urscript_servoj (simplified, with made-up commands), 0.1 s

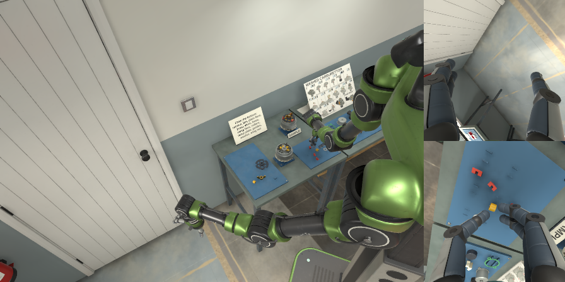R joints 59 19 57 -31 -101 -53, 261 -625 888, 0 0 -100, 100 -9 0, 15, tips 0 -17 146, 12 15 146, -12 16 147. L joints 0 38 50 0 -99 0, 727 220 1018, 48 0 -88, -88 0 -48, 126, tips 0 75 145, 12 -74 147, -12 -74 147. Torso joints 833. Base. Camera 211 614 2184, 40 -58 -71, -89 -43 -15
right: servoj([1.0276, 0.3284, 0.9987, -0.5497, -1.7549, -0.9215])
right: rq_move(225)
right: set_thumb([0.000, -0.017, 0.146])
right: set_index([0.012, 0.015, 0.146])
right: set_middle([-0.012, 0.016, 0.147])
left: servoj([-0.0003, 0.6560, 0.8766, -0.0005, -1.7301, 0.0010])
left: rq_move(0)
left: set_thumb([0.000, 0.075, 0.145])
left: set_index([0.012, -0.074, 0.147])
left: set_middle([-0.012, -0.074, 0.147])
set_torso([0.833])
set_base([0.000, 0.000, 0.0000])

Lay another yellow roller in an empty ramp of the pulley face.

right: servoj([1.0249, 0.3257, 0.9957, -0.5563, -1.7419, -0.9220])
right: set_middle([-0.012, 0.015, 0.147])
set_base([0.000, 0.000, 0.0003])
